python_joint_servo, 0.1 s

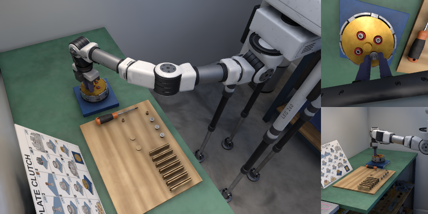R joints 5 94 98 58 83 85 95, 791 -372 105, 0 -1 -100, -38 92 -1, 19. Torso joints 672. Base. Camera 932 410 933, -35 -52 -78, -87 49 7
arm.servo_j([0.089, 1.640, 1.706, 1.017, 1.442, 1.484, 1.652])
arm.gripper.move(0.019)
torso.move(0.672)
base.move(0.000, 0.000, 0.000)

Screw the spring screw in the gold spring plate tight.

arm.servo_j([0.100, 1.634, 1.699, 1.008, 1.457, 1.495, 2.077])
arm.gripper.move(0.000)
